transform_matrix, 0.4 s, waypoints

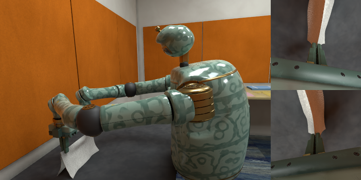R 597 -63 114, 0 -1 -100, 99 -12 0, 3. L 620 124 114, 1 -1 -100, -99 13 -1, 3. Base. Camera 171 787 493, 18 -97 -17, -98 -17 -5
right matrix: 0.122 0.992 0.004 0.597 0.992 -0.122 -0.009 -0.063 -0.009 0.005 -1.000 0.114; gripper: 0.003
left matrix: -0.134 -0.991 0.010 0.620 -0.991 0.134 -0.010 0.124 0.009 -0.011 -1.000 0.114; gripper: 0.003
base: 0.000 0.000 0.000

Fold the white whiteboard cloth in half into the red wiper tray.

right matrix: 0.106 0.989 0.101 0.609 0.994 -0.104 -0.025 -0.068 -0.014 0.103 -0.995 0.164; gripper: 0.005
left matrix: -0.120 -0.988 0.102 0.627 -0.993 0.118 -0.025 0.120 0.012 -0.104 -0.994 0.164; gripper: 0.005
base: 0.000 0.001 0.000
